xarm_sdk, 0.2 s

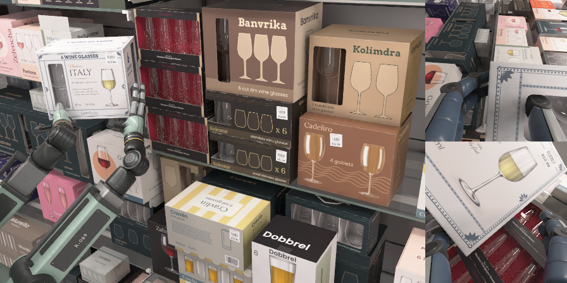R 525 -158 1428, 64 60 48, 0 -62 78, 126, tips 0 -75 145, 12 74 147, -12 74 147. L 421 59 1386, 63 77 -4, 2 4 100, 2, tips 0 7 143, 12 -12 146, -12 -12 146. Camera -519 -1190 1924, 75 52 -41, 55 -83 -5
right.set_servo_cartesian([525.3, -157.6, 1428.4, 58.4, -23.6, 147.0])
right.set_gripper_position(850)
right.move_thumb(0.0, -75.0, 145.2)
right.move_index(11.5, 73.6, 146.7)
right.move_middle(-11.5, 73.7, 146.7)
left.set_servo_cartesian([420.8, 58.7, 1386.0, 92.3, 0.5, 140.6])
left.set_gripper_position(13)
left.move_thumb(0.0, 7.3, 142.9)
left.move_index(11.5, -11.7, 145.8)
left.move_middle(-11.5, -11.7, 145.7)

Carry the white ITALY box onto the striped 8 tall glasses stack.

right.set_servo_cartesian([506.7, -229.5, 1424.8, 57.1, -23.2, 148.5])
right.set_gripper_position(786)
right.move_thumb(0.0, -64.4, 149.4)
left.set_servo_cartesian([409.2, -9.7, 1381.2, 90.6, 0.2, 138.1])
left.set_gripper_position(0)
left.move_thumb(0.0, -15.3, 129.4)
left.move_index(11.5, 15.2, 131.8)
left.move_middle(-11.5, 14.0, 132.0)
